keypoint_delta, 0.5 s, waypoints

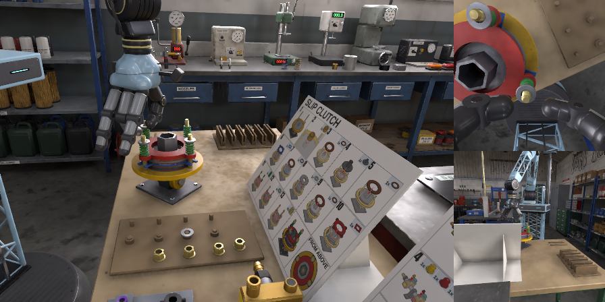R -184 272 701, 0 100 1, -34 1 -94, 29, tips 0 -29 158, 30 113 167, 0 24 161, -30 110 169. Base. Camera 1308, 2 41 91, 100 -4 0

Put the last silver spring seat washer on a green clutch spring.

R557483430477499515522499484t500495500i500510492m500507500r500515488 B500500500
